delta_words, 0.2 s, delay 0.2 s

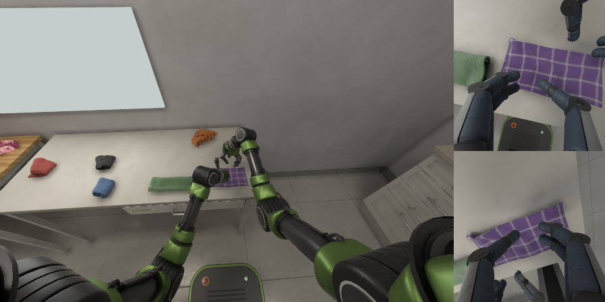R 24 721 542, 2 100 0, 97 -2 -23, 30, tips 0 -24 146, 12 23 147, -12 23 147. L -53 718 446, -18 85 49, 98 11 16, 30, tips 0 24 145, 12 -23 147, -12 -23 146. Base. Head -3 49. Camera 1600, 0 75 66, 100 0 0

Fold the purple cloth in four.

R left 30 down 23 near 6 ccw 11 open 1t500500500i500499500m500500500 L right 33 down 22 tipaway 2 cw 12 tipleft 2 open 1t500500500i500501500m500501500 B500500500 E499501
